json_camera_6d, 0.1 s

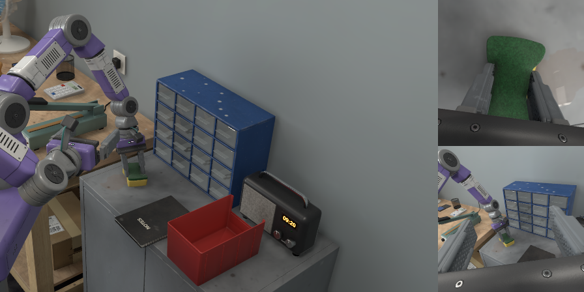R -278 -28 1239, 23 -43 87, 97 14 -18, 94. L -283 85 1877, 11 96 25, -94 19 -29, 43. Camera 2013, 10 -85 -53
{"right": {"position": [-0.278, -0.028, 1.239], "rotation": [0.042, -0.890, -0.453, 0.973, 0.139, -0.183], "gripper": 0.094}, "left": {"position": [-0.283, 0.085, 1.877], "rotation": [0.326, 0.203, -0.923, -0.939, 0.187, -0.290], "gripper": 0.043}}

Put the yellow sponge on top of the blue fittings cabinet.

{"right": {"position": [-0.277, -0.028, 1.239], "rotation": [0.043, -0.890, -0.453, 0.973, 0.140, -0.182], "gripper": 0.094}, "left": {"position": [-0.280, 0.087, 1.880], "rotation": [0.328, 0.206, -0.922, -0.937, 0.193, -0.290], "gripper": 0.042}}
